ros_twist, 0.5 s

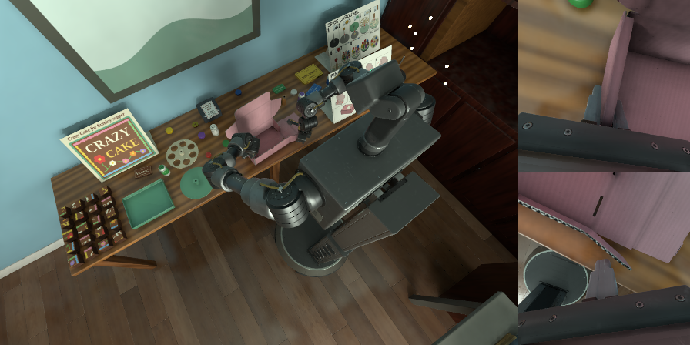R 432 -144 52, 18 0 -98, 62 -78 11, 0. L 554 136 21, 38 0 -93, -1 -100 -1, 9. Base. Camera -62 404 1219, 36 -19 -91, -58 -81 -6

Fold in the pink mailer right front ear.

right_twist: {linear: {x: 0.157, y: 0.039, z: -0.023}, angular: {x: 0.07, y: 0.05, z: -0.37}}
right_gripper: {position: 0.000}
left_twist: {linear: {x: 0.000, y: 0.000, z: 0.000}, angular: {x: 0.00, y: 0.00, z: 0.00}}
left_gripper: {position: 0.008}
cmd_vel: {linear: {x: 0.000, y: 0.000}, angular: {z: 0.000}}
